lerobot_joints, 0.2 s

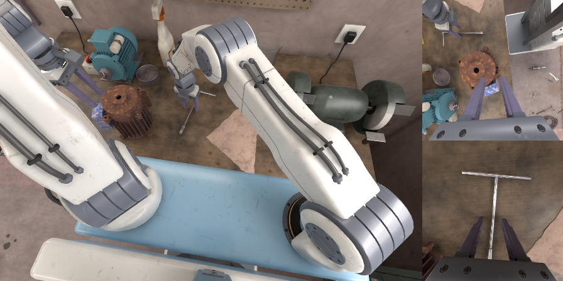R joints -42 73 68 -7 37 -122, 700 157 25, 9 -1 -100, -18 -98 0, 41. L joints 46 21 122 14 44 30, 537 381 254, 4 -18 -98, -100 5 -5, 33. Torso joints 904. Camera 221 -10 726, 43 8 -90, 16 -99 -1
{"right_j1.pos": -42.0, "right_j2.pos": 72.9, "right_j3.pos": 67.8, "right_j4.pos": -7.5, "right_j5.pos": 36.7, "right_j6.pos": -121.6, "right_grip.pos": 51, "left_j1.pos": 46.2, "left_j2.pos": 21.3, "left_j3.pos": 121.8, "left_j4.pos": 13.7, "left_j5.pos": 44.2, "left_j6.pos": 30.3, "left_grip.pos": 41, "t1.pos": 903.6}

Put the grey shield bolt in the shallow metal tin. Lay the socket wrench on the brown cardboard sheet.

{"right_j1.pos": -42.1, "right_j2.pos": 74.5, "right_j3.pos": 66.8, "right_j4.pos": -7.6, "right_j5.pos": 36.0, "right_j6.pos": -121.3, "right_grip.pos": 51, "left_j1.pos": 34.1, "left_j2.pos": 14.7, "left_j3.pos": 132.0, "left_j4.pos": 7.5, "left_j5.pos": 33.5, "left_j6.pos": 32.5, "left_grip.pos": 32, "t1.pos": 903.6}
